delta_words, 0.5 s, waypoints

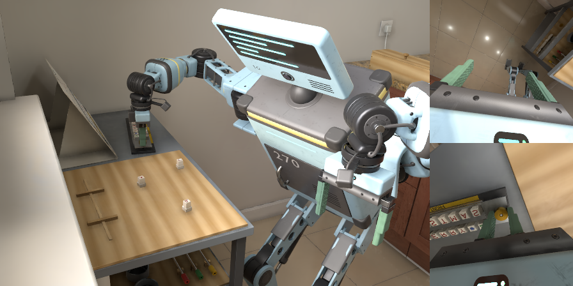R -233 652 1363, -1 100 -1, 22 -1 -97, 26. L 264 468 653, 0 100 0, -68 0 74, 110. Base. Camera 697, 1 43 90, 100 -3 0

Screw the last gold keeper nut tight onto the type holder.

R right 1 up 1 cw 60 tipright 1 close 4 L right 0 B500500500
